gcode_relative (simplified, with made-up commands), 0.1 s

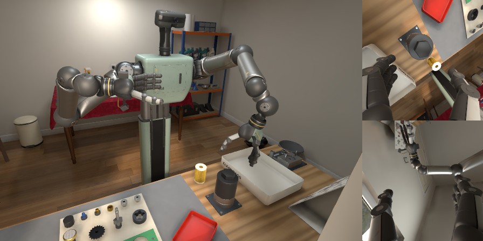R 505 -222 513, 33 94 -7, -92 34 20, 126, tips 0 -75 145, 23 74 147, 0 74 147, -23 74 147. L 642 77 248, -19 -24 -95, -58 -76 30, 111, tips 0 65 145, 23 -64 146, 0 -64 146, -23 -64 146. Base. Camera 1136 -472 710, -80 44 -42, 46 88 5

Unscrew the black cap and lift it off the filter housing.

T2 G91 G1 X1.6 Y-4.2 Z-5.8 A2.6 B-2.2 C-2.3 S111.9
